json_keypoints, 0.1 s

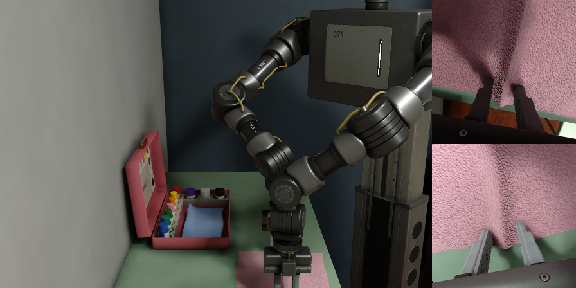R 392 -30 14, 0 0 -100, 75 -66 0, 35. L 534 124 14, 0 0 -100, -76 66 0, 29. Camera 1298 825 723, -59 -75 -30, -78 63 -2
{"right": {"points": [391.9, -30.4, 133.7, 371.8, -12.0, 13.7, 412.8, -48.0, 13.7]}, "left": {"points": [533.9, 124.3, 133.6, 515.8, 140.3, 13.6, 552.9, 108.2, 13.7]}}

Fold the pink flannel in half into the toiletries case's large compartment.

{"right": {"points": [392.2, -30.5, 131.5, 375.1, -14.6, 11.5, 410.1, -45.4, 11.5]}, "left": {"points": [534.5, 124.4, 131.5, 519.2, 137.6, 11.5, 550.2, 110.7, 11.6]}}
